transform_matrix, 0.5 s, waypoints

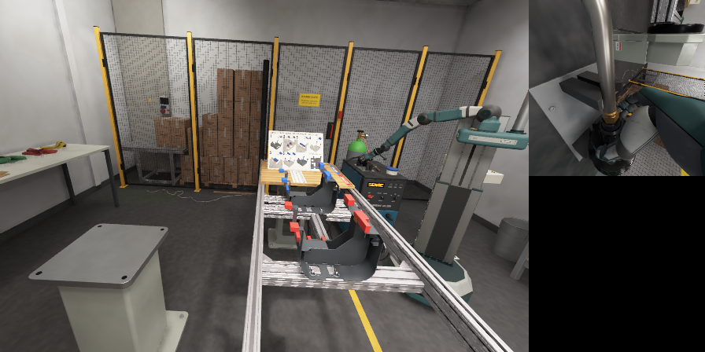R -207 -685 -4, -72 -29 -63, 54 -80 -25, 69, tips 15 5 124, 21 88 125, 4 90 125. Base. Camera 2026 -226 517, -75 -56 -34, -61 79 5
matrix: 0.433 0.543 -0.720 -0.207 0.519 -0.803 -0.294 -0.685 -0.737 -0.246 -0.629 -0.004; gripper: 0.069; thumb: 0.015 0.005 0.124; index: 0.021 0.088 0.125; middle: 0.004 0.090 0.125
base: 0.000 0.000 0.000

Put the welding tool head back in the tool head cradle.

matrix: 0.440 0.543 -0.715 -0.209 0.536 -0.798 -0.276 -0.684 -0.721 -0.262 -0.642 -0.006; gripper: 0.064; thumb: 0.015 0.009 0.124; index: 0.021 0.085 0.125; middle: 0.004 0.088 0.125
